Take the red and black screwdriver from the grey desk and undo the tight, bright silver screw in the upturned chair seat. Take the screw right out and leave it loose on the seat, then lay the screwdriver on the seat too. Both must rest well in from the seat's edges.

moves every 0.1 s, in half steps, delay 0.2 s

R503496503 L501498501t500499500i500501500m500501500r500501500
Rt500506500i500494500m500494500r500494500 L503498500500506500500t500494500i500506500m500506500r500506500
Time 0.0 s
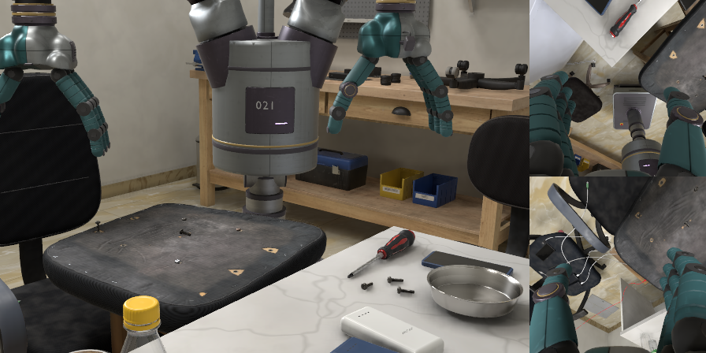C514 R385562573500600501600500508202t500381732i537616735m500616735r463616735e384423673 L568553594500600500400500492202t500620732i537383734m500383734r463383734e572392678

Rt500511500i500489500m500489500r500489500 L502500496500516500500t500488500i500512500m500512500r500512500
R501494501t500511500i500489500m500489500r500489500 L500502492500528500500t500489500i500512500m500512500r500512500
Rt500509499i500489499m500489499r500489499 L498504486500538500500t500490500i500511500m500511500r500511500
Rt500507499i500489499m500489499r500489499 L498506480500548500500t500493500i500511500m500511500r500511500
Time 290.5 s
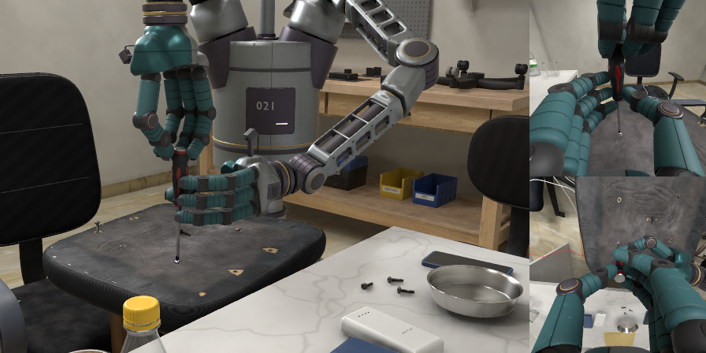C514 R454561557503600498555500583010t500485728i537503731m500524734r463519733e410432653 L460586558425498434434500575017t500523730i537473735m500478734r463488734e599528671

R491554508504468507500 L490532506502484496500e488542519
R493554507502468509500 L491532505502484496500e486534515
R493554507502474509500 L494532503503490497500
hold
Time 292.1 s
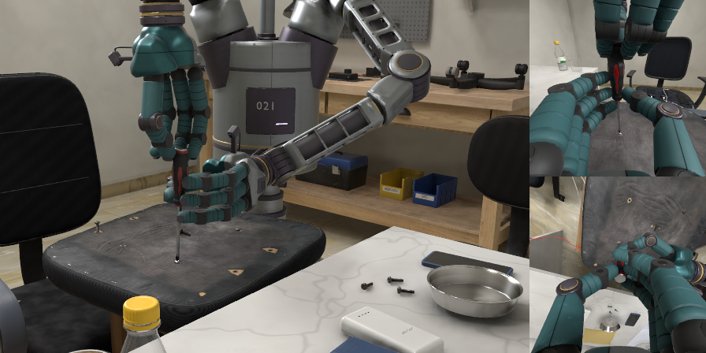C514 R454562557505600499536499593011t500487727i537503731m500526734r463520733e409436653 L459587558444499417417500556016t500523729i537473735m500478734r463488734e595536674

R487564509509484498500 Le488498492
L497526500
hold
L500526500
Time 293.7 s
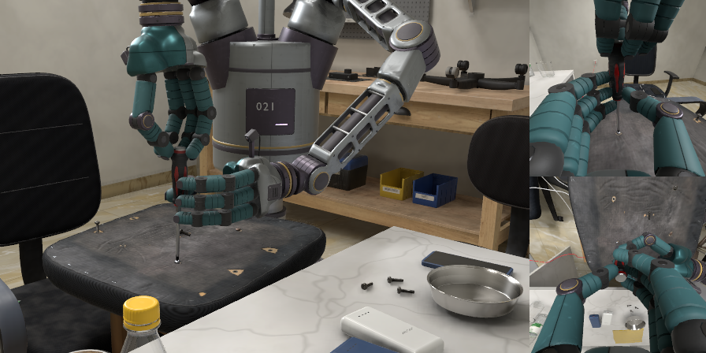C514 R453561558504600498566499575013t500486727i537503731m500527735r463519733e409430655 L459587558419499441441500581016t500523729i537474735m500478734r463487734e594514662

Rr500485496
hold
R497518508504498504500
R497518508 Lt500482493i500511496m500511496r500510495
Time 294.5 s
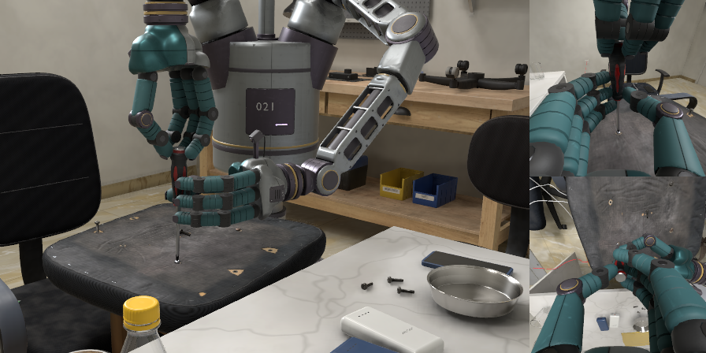C514 R453561559502600498570500571013t500486728i537503731m500527735r463519733e411429655 L460587558416500445445500584019t500524730i537474735m500477735r463486735e592511660

L501496501t500502500i500498500m500498500r500498500
Lt500506500i500494500m500493500r500493500
L503494500500504500500t500515501i500489500m500489500r500482500
R494518505 L503490500500510500500m500488500r500480500
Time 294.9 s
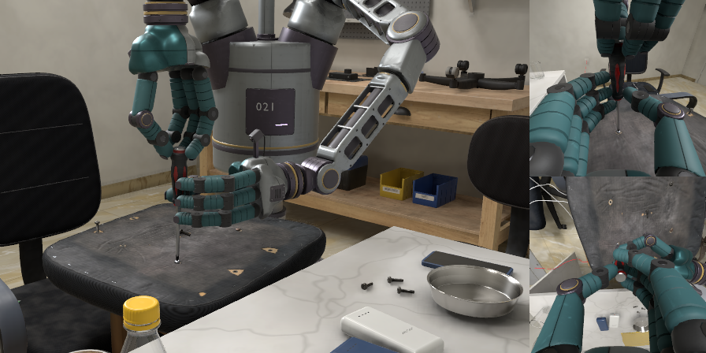C514 R453561559502600498570500572013t500486728i537503731m500527736r463519734e411428655 L460587558416501445445500584025t500527730i537471735m500474735r463483735e593510660

L501486499500516500500t500509501i500495500r500484500
R494518505 L499484496500520500500
R494518505 L500484494500522500500
R493518504 L502482496499524499500
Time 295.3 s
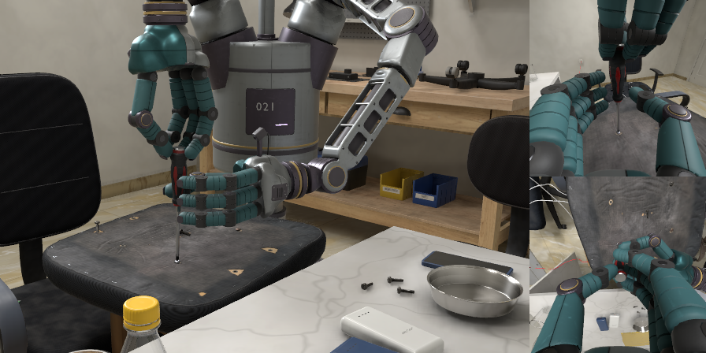C514 R453561558502600498570500572013t500486728i537503731m500527736r463519734e411429654 L460585558411500454454500589049t500540731i537462735m500463735r463463735e589505657

R494518503 L500482497499522499500
L499482496500522500500
L497482497500522500500
L499480496500522500500
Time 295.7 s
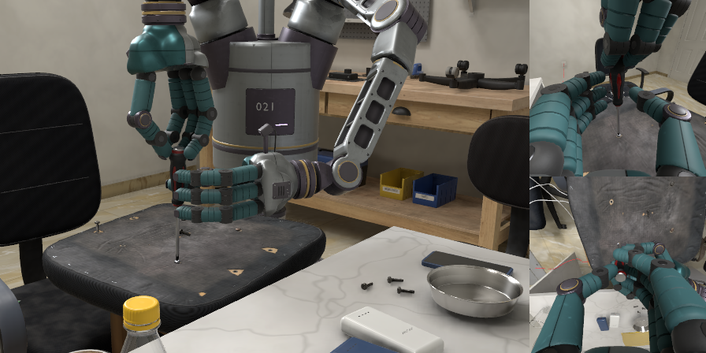C514 R453561558503600499570499572013t500486728i537503731m500527736r463519734e411429654 L460582557404501471471500596049t500540731i537462735m500462735r463462735e579502653

R495518507 L499480496500520500500
L499484499500520500500
L499486499499516501500
L499490501499510501500
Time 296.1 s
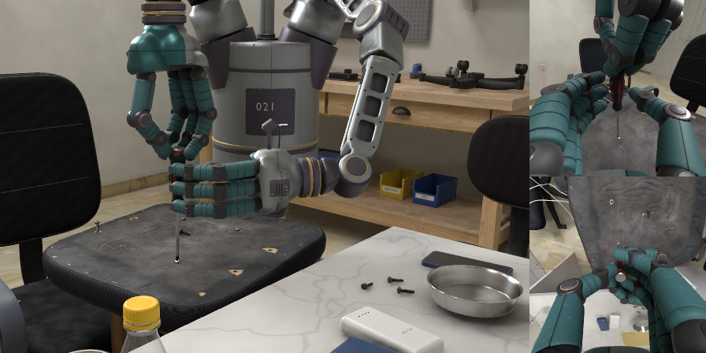C514 R453561558502600499570499572013t500486728i537503731m500527736r463519734e411429654 L460578557401502489489500599049t500540731i537462735m500462735r463462735e567506652

R495518507
L500496503500500503500
hold
hold
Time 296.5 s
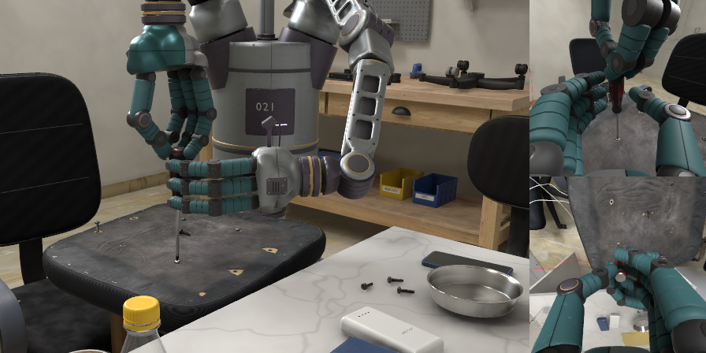C514 R453561558503600499570499572013t500486728i537503731m500527736r463519734e411429654 L460577557400501493493500600049t500540731i537462735m500462735r463462735e562510653

L500488500t500499501i500503500m500504500r500503500
L500480500t500496501i500506500m500506500r500506500
L501478501
L501482501t500495500i500506500m500506500r500506500
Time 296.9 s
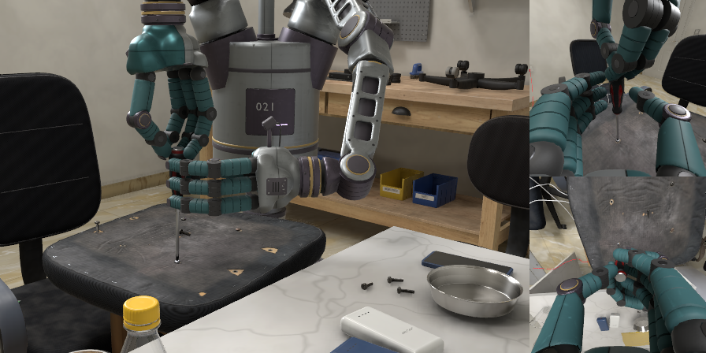C514 R453561558503600499570499572013t500486728i537503731m500527736r463519734e411429654 L460575556400500492492500600046t500539732i537464735m500465735r463464735e562509652

Lt500494500i500506500m500506500r500506500
Lt500494500i500506500m500506500r500506500
L501496504t500495500i500506500m500506500r500506500
Lt500495500i500501500m500506500r500506500
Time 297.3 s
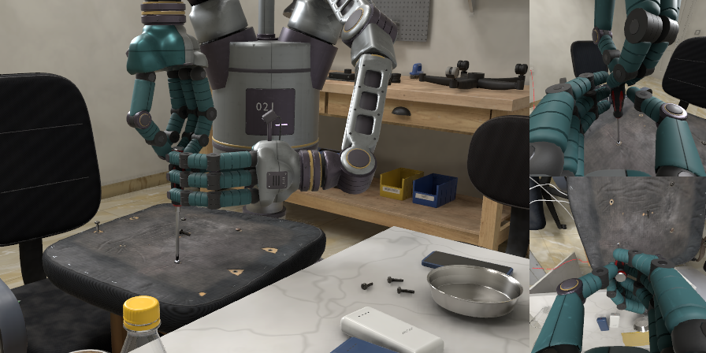C514 R453561558503600499570499572013t500486728i537503731m500527736r463519734e411429654 L460574556400501492492500600032t500532732i537471735m500472735r463472735e564507652

Lt500499500m500501500r500506500
Lm500500499r500506499
Lr500506500
Lt500493498i500505499m500506498r500503499
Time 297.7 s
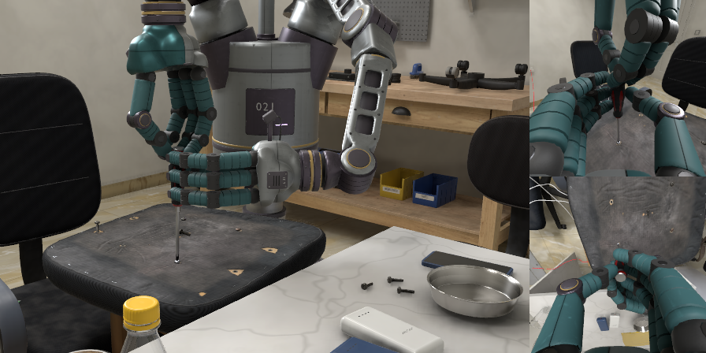C514 R453561558503600499570499572013t500486728i537503731m500527736r463519734e411429654 L460574556400501492492500600030t500531732i537472735m500473735r463478735e564507652

Lt500483494i500510497m500512497r500507497
Lt500473489i500515495m500516495r500512495
Lt500471488i500515495m500517495r500514495
Lt500472488r500514494
Li500515495
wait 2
R497512505t500510496m500492498r500492498 L501500504
R498508504503500506500t500499500m500499500r500499500 L501504504
R500502506503506506500i500501500m500501500r500501500 L501508504
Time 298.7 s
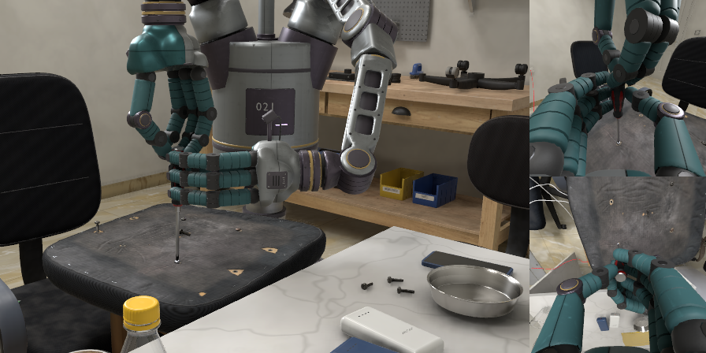C514 R453561558502600499570499572013t500486728i537503731m500527736r463519734e411429654 L460574556400500492492500600025t500528732i537474735m500475735r463479734e564507652

R501498504503510503500t500499500i500502500m500502500r500502500 L501510504
R501498504503508503500t500499500i500503500m500502500r500503500 L503510503
Rt500498499i500504500m500502499r500503500
R503500503t500490501i500514502m500505499r500508500
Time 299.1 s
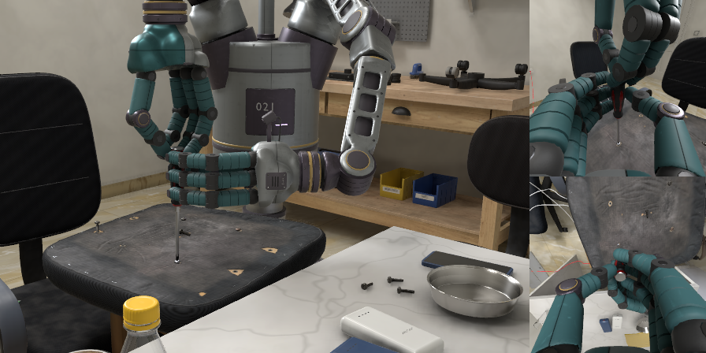C514 R453561558501600500574499567018t500483729i537504731m500530736r463521734e412429654 L459574556400500493493500600025t500529732i537474735m500475735r463480734e563508652

Rt500486503i500520503m500505499r500510501
Rt500486503i500518503m500503499r500510501
Rt500494502i500511502m500498499r500504501
R501496504i500505501m500495500r500498501
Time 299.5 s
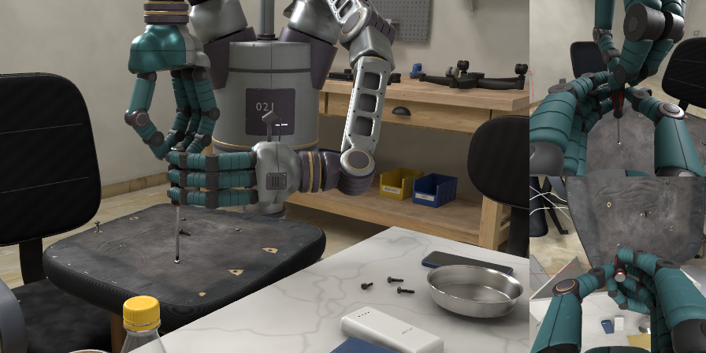C514 R453561558500600500574500567032t500473730i537519733m500534735r463529734e413429653 L460574556400500493493500600025t500528732i537474735m500475735r463480734e562508652

R503498506t500501501m500494500
R505500506r500497500
R505500506
hold
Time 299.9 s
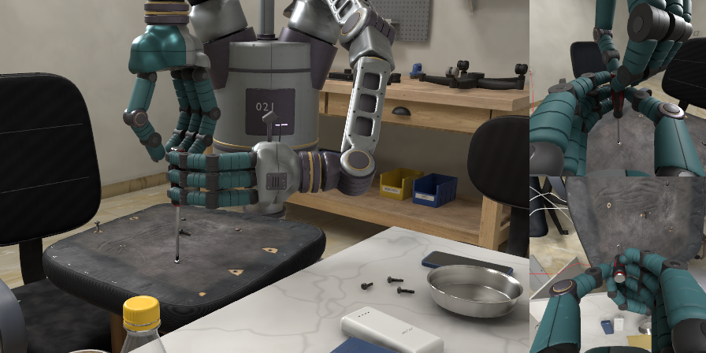C514 R453561559500600500574500567031t500470732i537527734m500529735r463529735e413429654 L460574556400500493493500600025t500528732i537474735m500475735r463480734e562508652

hold
hold
R503498500
R506498500
hold
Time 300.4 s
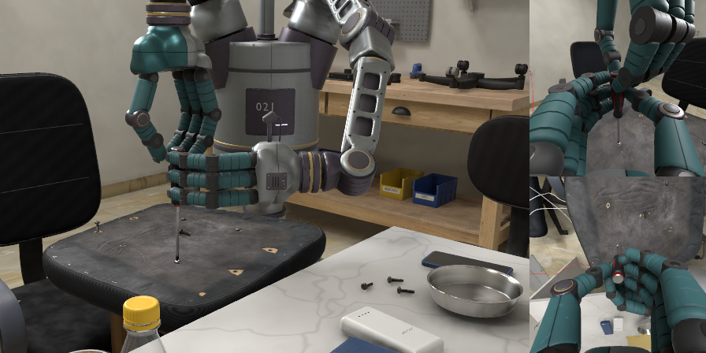C514 R453561559500600500574500567030t500470732i537527734m500528734r463528735e413429654 L460574556400500493493500600025t500528732i537474735m500475735r463480734e562508652

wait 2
R501496501
R503496500
hold
R503498500
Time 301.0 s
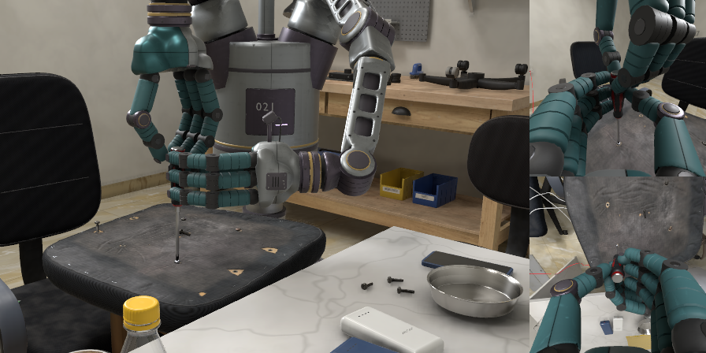C514 R454561559500600500574500567030t500470732i537527734m500528734r463528735e414429653 L460574556400500493493500600025t500528732i537474735m500475735r463480734e562508652

hold
hold
hold
R500496503
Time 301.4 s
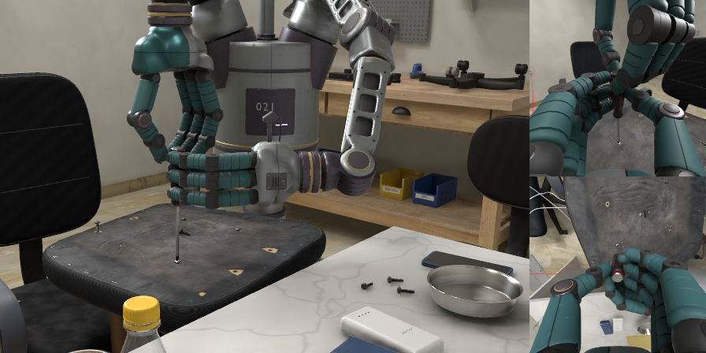C514 R454562559500600500574500567030t500470732i537527734m500528734r463528735e414429653 L460574556400500493493500600025t500528732i537474735m500475735r463480734e562508652

R497496503
hold
R500498503
hold
hold
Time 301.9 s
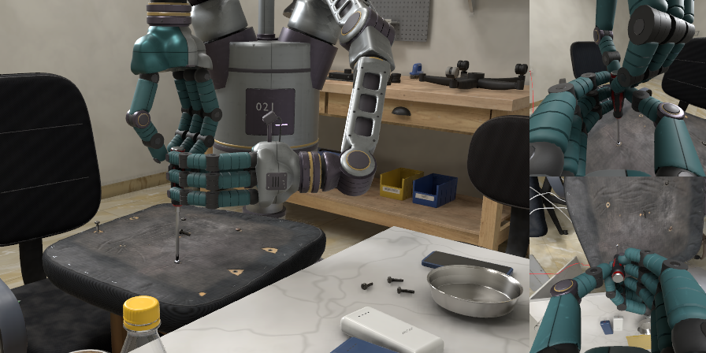C514 R454562559500600500574500567030t500470732i537527734m500528734r463528735e413429653 L460574556400500493493500600025t500528732i537474735m500475735r463480734e562508652

hold
Rt500505500i500496500m500495500r500495500
hold
Rt500505500i500496500m500495500r500495500
Rt500505500i500496500m500495500r500494500
Rt500500499i500496500m500499500r500495500 Li500516494r500513496
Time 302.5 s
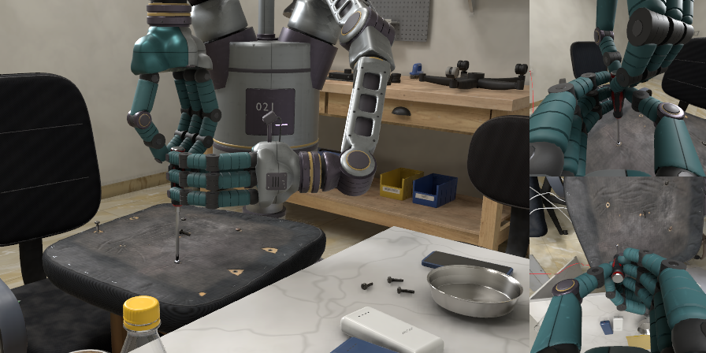C514 R454562559500600500574500567022t500474732i537523734m500524735r463523735e413429653 L460574556400500493493500600025t500528732i537474735m500475735r463480734e562508652

Ri500496500r500494500
Rt500499499i500496500r500500499
Ri500496500
Ri500496500m500501500
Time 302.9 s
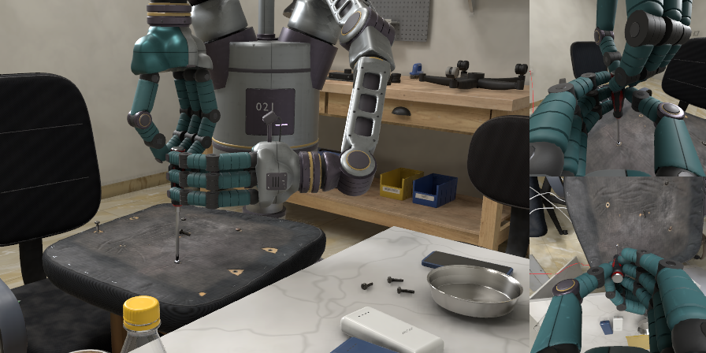C514 R454562559500600500574500568022t500473732i537519734m500523735r463520735e413429653 L460574556400500493493500600025t500528732i537474735m500475735r463479734e562508652

Ri500495500
Ri500495500
Ri500495500
Ri500495500
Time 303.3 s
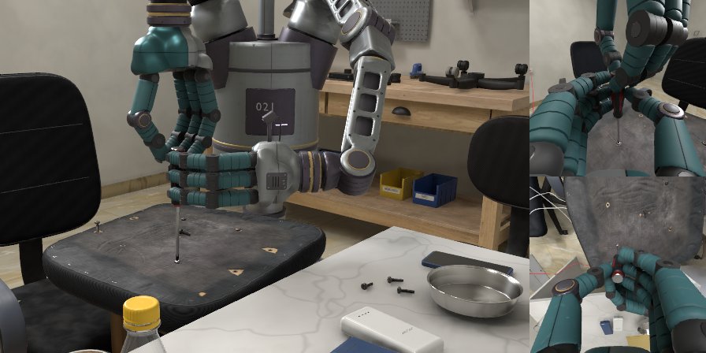C514 R454562559500600500574500567022t500473732i537513734m500524735r463522734e413429653 L460574556400500493493500600025t500528732i537474735m500475735r463479734e563508652

Rt500504499i500499499m500497499r500498499
Rt500508497i500499498m500495498r500496498
Rt500512496i500498498m500493498r500494498
Rt500510496
Ri500498499
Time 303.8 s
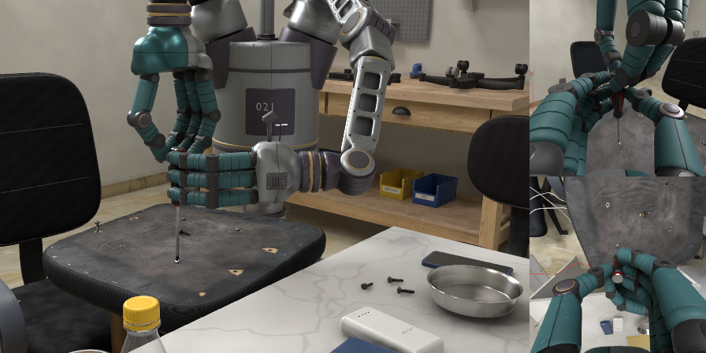C514 R454562559500600500574500568018t500476731i537509733m500522734r463521734e413429653 L460574556400500493493500600025t500528732i537474735m500475735r463479734e563508652

Rt500509497m500494498r500494498
hold
Ri500499500
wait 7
R501494501
hold
hold
Rt500508497
Rt500506498i500501501m500495499r500495499
R503494500t500504499i500502501m500496499r500496499
R504494499t500503499i500502501
Rt500503499i500502501m500497499
Rt500502499r500497499
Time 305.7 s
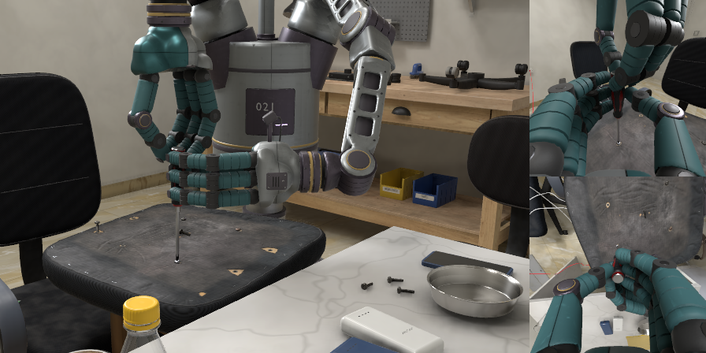C514 R454562559500600500574500568018t500476731i537508733m500522735r463521734e414429653 L460574556400500493493500600025t500528731i537474735m500475735r463479735e563508652

hold
Ri500501500
Rm500498499
Rt500502499
hold
Rr500498499
Ri500501501r500498500
Rt500501500r500499500 Lt500474489r500514494
Rm500499500
Rt500500501i500501500
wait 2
Rt500500499
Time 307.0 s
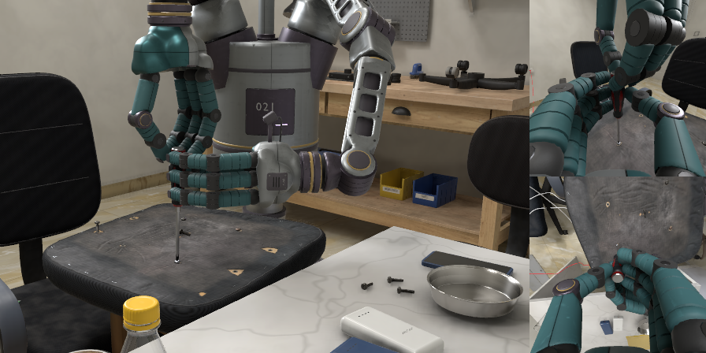C514 R454561559500600500574500567020t500474732i537512734m500523735r463521735e414429653 L460574555400500492492500600025t500528731i537473735m500475735r463479734e562508652

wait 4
R501498499
R503498497
hold
hold
hold
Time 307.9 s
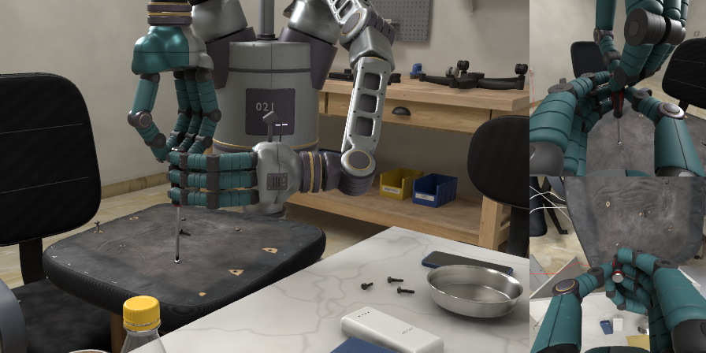C514 R454561558500600500574500568020t500474731i537512734m500523735r463521735e414429653 L460574555400500492492500600025t500528731i537473735m500475735r463479734e562509652

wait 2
Rt500503500i500499500m500498499r500498499
Rt500507498i500497499m500496498r500496498
Rt500511497i500495498m500493498r500493498
Rt500511496m500493498
Ri500496499m500492498
Rm500491497
Rr500493497
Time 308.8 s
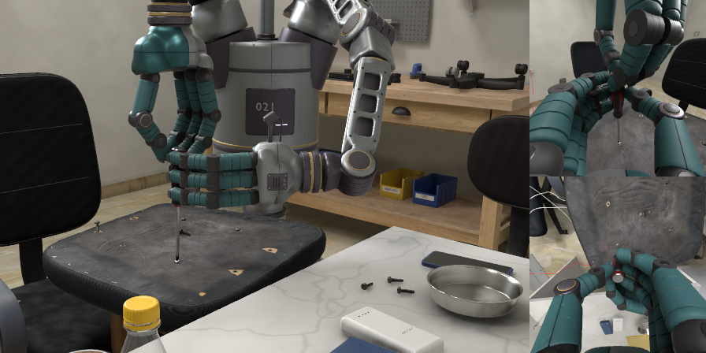C514 R454561558500600500574500568018t500477731i537507732m500523735r463520734e414429653 L460574555400500492492500600025t500528731i537473735m500475735r463479734e562509652

hold
Rr500493498
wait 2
Rt500517493i500496498m500488496r500490496 L500512508
R501498501t500524489i500492496m500484494r500486494 L498516507
R501500501t500524489m500483494r500485494
Rt500524489
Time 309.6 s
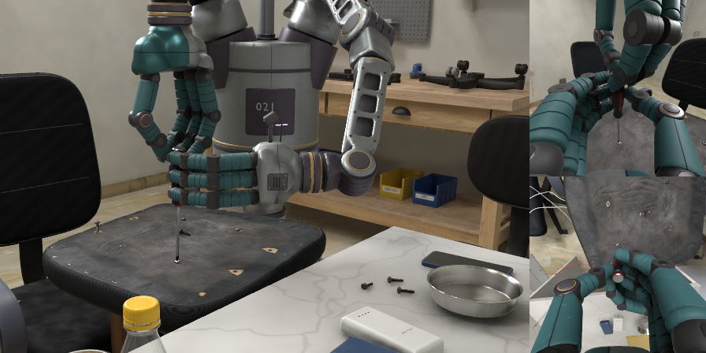C514 R454561558500600500574500568017t500477731i537502731m500522735r463519734e414429653 L460574555400500492492500600025t500528731i537473735m500475735r463479734e562509652

R503500500
R503502500
Rm500483494
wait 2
R500506500500494500500 L498518507500494497500
R499510501500488500500 L500520508500488497500
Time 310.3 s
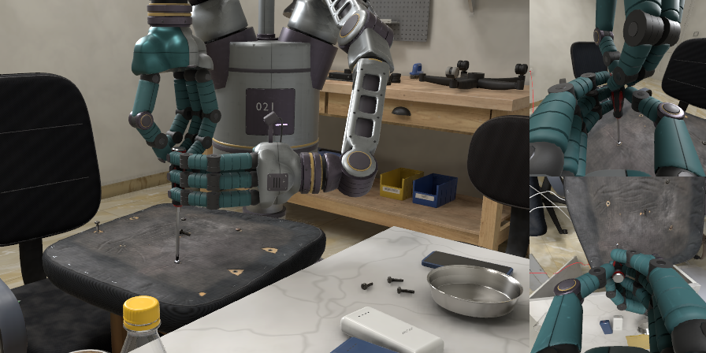C514 R454562558500600500573500568016t500478731i537498729m500522734r463519734e414430653 L460574555400499493493500600025t500528731i537473735m500475735r463479734e562510652

R499510501501484499500 L500520508499486496500
R499510501501486499500 L498520510499488496500
R500510500501492499500 L498520507499492496500
hold
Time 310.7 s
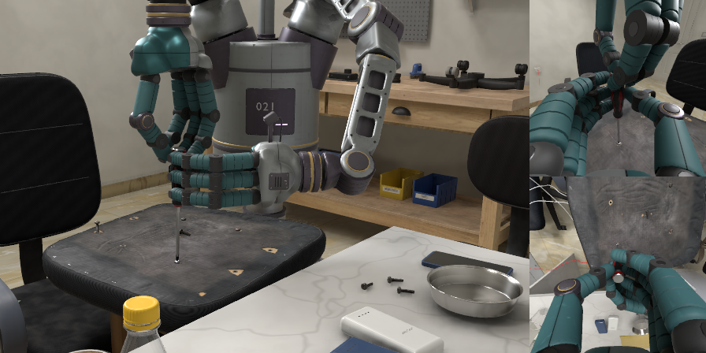C514 R454562558502600501567499574015t500479730i537498729m500522734r463519734e413431653 L460574556401499485485500599025t500528731i537473735m500475735r463479734e571502651

hold
hold
R500516503501490501500 L498522507500494497500
R499522501501484501500 L498524507500486497500
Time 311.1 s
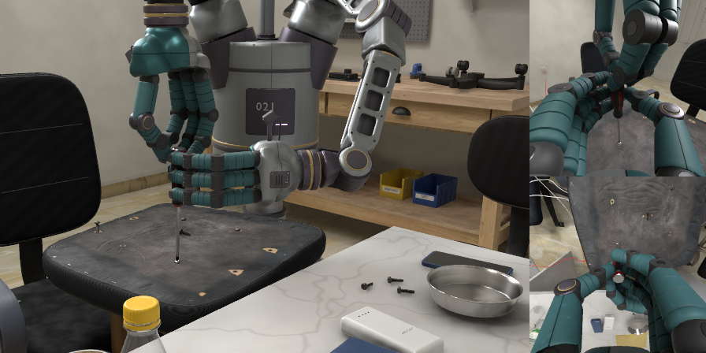C514 R454562558502600501565498576015t500479730i537498729m500522734r463519734e413432653 L460574556401499483483500599025t500527731i537473735m500474735r463479734e572501651

R499522501501480501500 L498524507499484496500
R500522503501482501500 L500524508499486496500
R498522504501488501500 L498524507500490497500
hold
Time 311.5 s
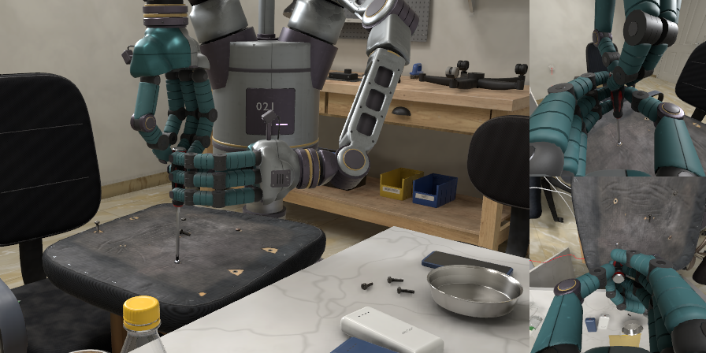C514 R454562557502600501557498582015t500479730i537498729m500522734r463519734e412433652 L460574556403499475475500597025t500527731i537472735m500474736r463479734e579498652

hold
hold
R497526503503488503500 L497526505499492496500
R497532503504482502500 L497526505499486496500
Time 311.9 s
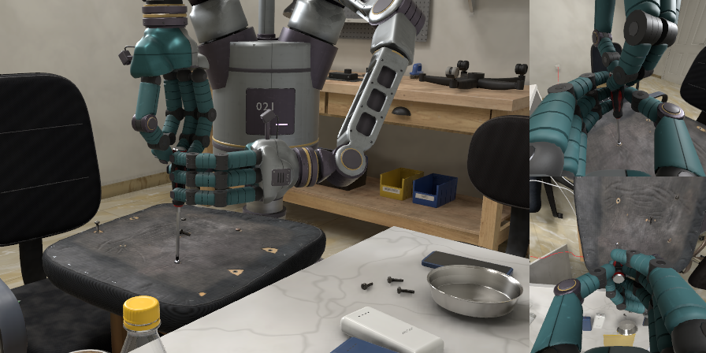C514 R454562557503600501555498584015t500480729i537498729m500522734r463519734e412433652 L460574556404499472472500596025t500527731i537472735m500474736r463479734e580498652

R497532503504478502500 L498526507500484497500
R497532503503478503500 L498526507500486497500e518512508
L498526507502490496500
hold
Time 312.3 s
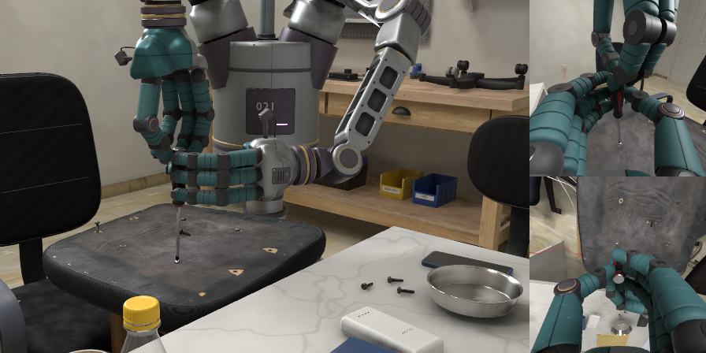C514 R454562557503600502546496589014t500480729i537498729m500523735r463519733e412436651 L460574556407499464464500593025t500527730i537471736m500474736r463479734e586497654

hold
R497536505503486503500 L498530504500494497500
R494542505504478502500 L497530505500488497500
R495542507505476503500 L497532505500484497500
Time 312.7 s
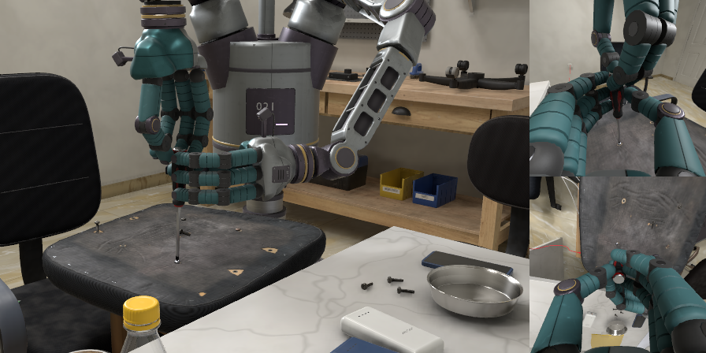C514 R454562556503600502543497590014t500480729i537498729m500523735r463519733e412436651 L460574556408499461461500592025t500526730i537471736m500474736r463479734e587497654

R497542505504476504500 L497530505502484496500
L498530504502490496500
R497542508
L497530505
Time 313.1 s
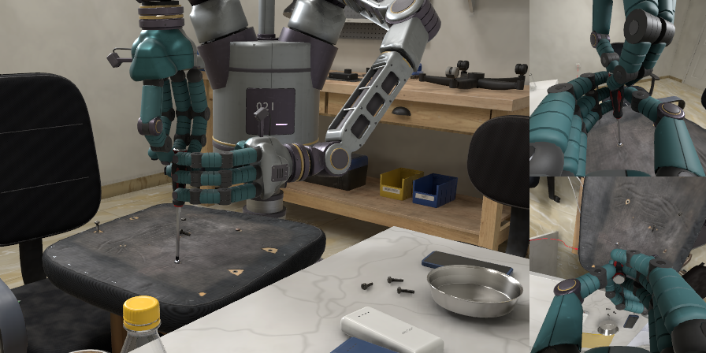C514 R454563556504600504532495595014t500481728i537498729m500523735r463519733e412439650 L460574556412499452452500588024t500526730i537471736m500473736r463479734e592499657

L497530505
R495542510504490504500 L497530505502498496500
R494548508504484504500 L497532505502492496500
R494552508504476504500e508542485 L497534505502486496500
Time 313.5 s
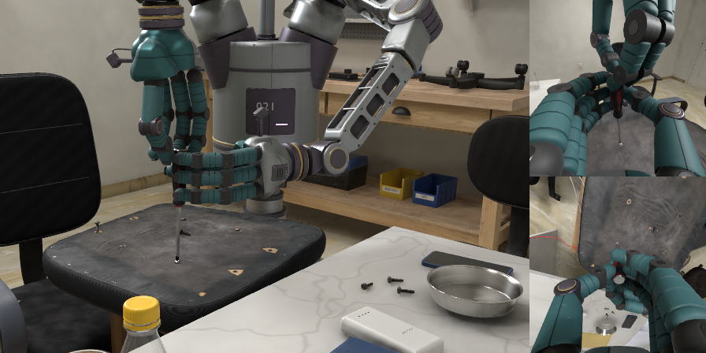C514 R454563556504600504532495595014t500481728i537498729m500523735r463519733e412439650 L460574556412499452452500588024t500526730i537471736m500473736r463479734e593500657

R494552508505472506500 L497534505500484497500
R495552507505474506500 L497534505503484497500
R495552507504480507500 L498534504503490497500
hold
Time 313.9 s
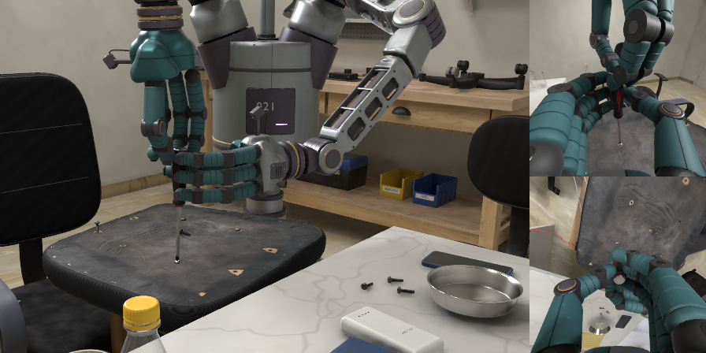C514 R453563555505600506522493597013t500482727i537498729m500524735r463519733e413442649 L460574556417499444444501583024t500526730i537471736m500474736r463480734e597505660

R491550511
hold
L500522506t500482493i500513496m500513495r500509497
R491550508 L501518504t500494498i500504499m500504499r500503499
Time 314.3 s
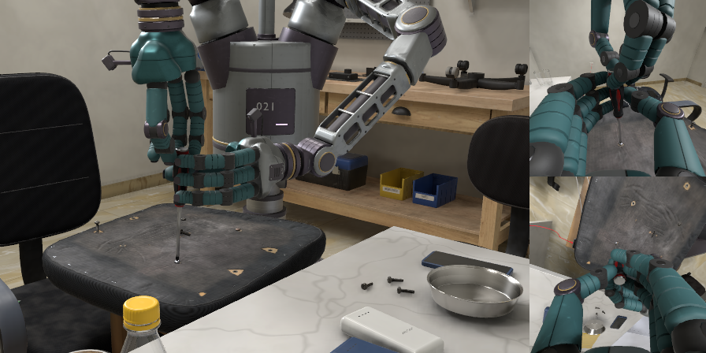C514 R454563555505600506519493598012t500484726i537498729m500524735r463521733e413442649 L459575556419499442442501581022t500525730i537472735m500475736r463481733e597507661

R491552508 L501510501t500501500i500499500m500499500r500499500
R491554508 L501504501503504497500t500501500i500499500m500499500r500499500
L503496500501508499500t500502500i500498500m500498500r500498500
L503494500t500502500i500498500m500498500r500498500
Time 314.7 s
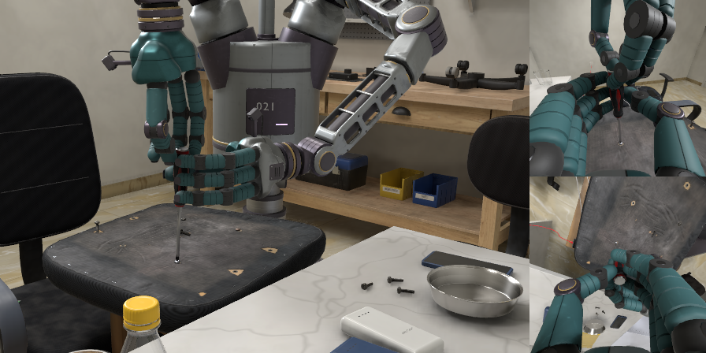C514 R454563555505600506519493598012t500484726i537498729m500524735r463521733e413442649 L460576556419500442442500581025t500526730i537470736m500473736r463479734e598505660

L500494500t500506500i500495499m500494499r500493499
R489554512 Lt500510501i500495499m500492499r500488500
R488554513 L500498500499500499500t500508501i500497499m500494499
R487554512 L500496500493500495500t500504501i500501500m500498499r500494501
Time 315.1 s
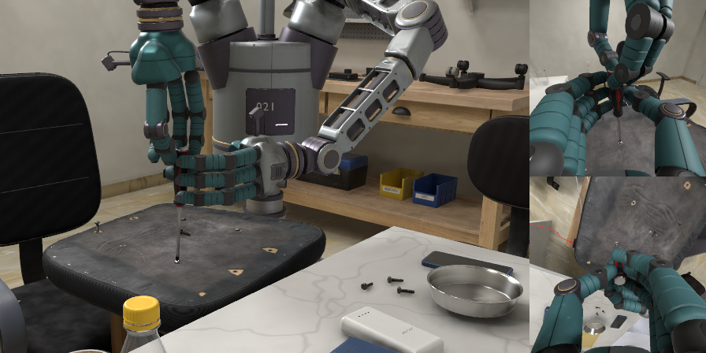C514 R454563555505600506519493598012t500484726i537498729m500524735r463521733e413442649 L460575556417501444444500583036t500532731i537465735m500468735r463473733e597503659

L500490500488500492500i500502500
L500488500485500489500m500501500
L500488500486500491500m500501500
L500492500492500494500
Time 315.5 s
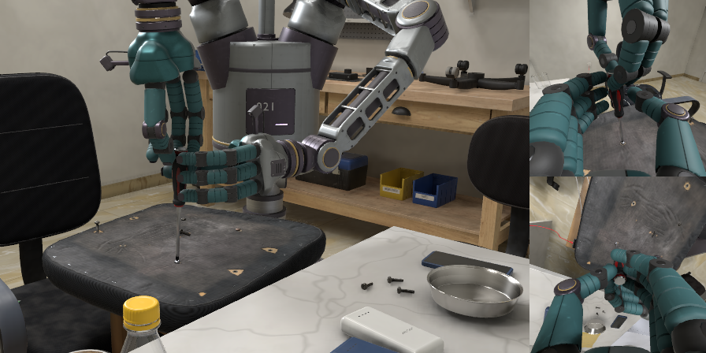C514 R453563555505600506519493598012t500484726i537498729m500524735r463521733e412442649 L460573556417500444444508583042t500536732i537466735m500466734r463466734e598502660

hold
hold
hold
hold
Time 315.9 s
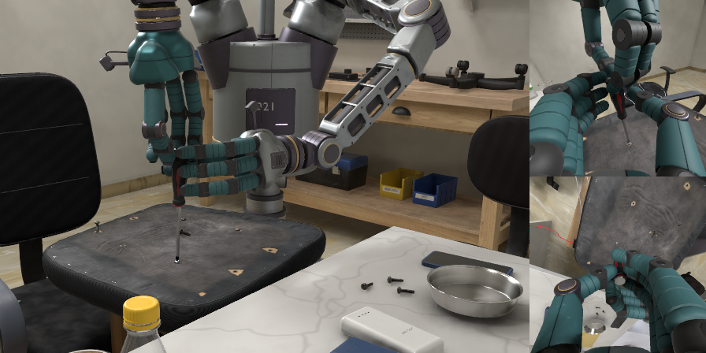C514 R453563555506600506519493598012t500484726i537498729m500524735r463521733e412442649 L460572556417501444445515582042t500536732i537466735m500466735r463466734e599502660

hold
L497502500
L497504500
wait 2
Li500501499
